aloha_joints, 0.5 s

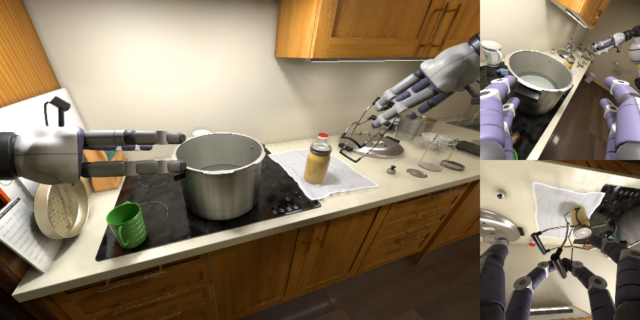R joints 95 45 -53 78 -94 92 90, 894 -409 1257, 50 35 -79, -56 83 2, 187, tips 29 -132 230, 29 81 235, -29 12 233, -29 -10 232. L joints 19 121 -8 144 1 2 -129, 562 284 1213, 68 -67 -29, -56 -73 39, 202, tips 29 117 235, 29 -117 234, -29 -117 234, -29 117 234. Torso joints 552. Camera 161 13 1443, 86 12 -49, 14 -99 0
[0.323, 2.108, -0.142, 2.509, 0.011, 0.041, -2.257, 1.00, 0.029, 0.117, 0.235, 0.029, -0.117, 0.234, -0.029, -0.117, 0.234, -0.029, 0.117, 0.234, 1.657, 0.782, -0.930, 1.367, -1.637, 1.608, 1.567, 0.93, 0.029, -0.132, 0.230, 0.029, 0.081, 0.235, -0.029, 0.012, 0.233, -0.029, -0.010, 0.232, 0.552]

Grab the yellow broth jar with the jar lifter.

[0.324, 2.105, -0.144, 2.509, 0.010, 0.041, -2.258, 1.00, 0.029, 0.117, 0.235, 0.029, -0.117, 0.234, -0.029, -0.117, 0.234, -0.029, 0.117, 0.234, 1.618, 0.763, -0.915, 1.360, -1.667, 1.512, 1.716, 0.93, 0.029, -0.132, 0.230, 0.029, 0.080, 0.234, -0.029, 0.006, 0.231, -0.029, -0.005, 0.230, 0.552]
